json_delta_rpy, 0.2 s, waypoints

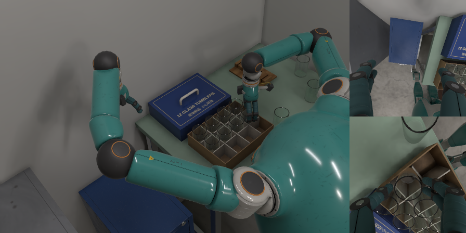R 372 -194 886, -1 1 -100, -77 64 1, 61, tips 0 -40 145, 12 38 147, -12 39 147. L 540 254 1075, 0 0 -100, 0 -100 0, 126, tips 0 75 145, 12 -74 147, -12 -74 147. Base. Camera -235 689 1968, 53 -45 -72, -70 -70 -8

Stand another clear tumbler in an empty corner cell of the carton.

{"right": {"position": {"x": 0.0, "y": 0.0, "z": 10.2}, "grip": 0.49, "thumb": {"thumb_x": 0.0, "thumb_y": -1.1, "thumb_z": 0.0}, "index": {"index_x": 0.0, "index_y": 1.2, "index_z": 0.0}, "middle": {"middle_x": 0.0, "middle_y": 1.2, "middle_z": 0.0}}, "left": {"position": {"x": 0.0, "y": 0.0, "z": 0.1}}, "base": {"forward": 0.1, "left": 0.1, "turn_left": 0.0}}
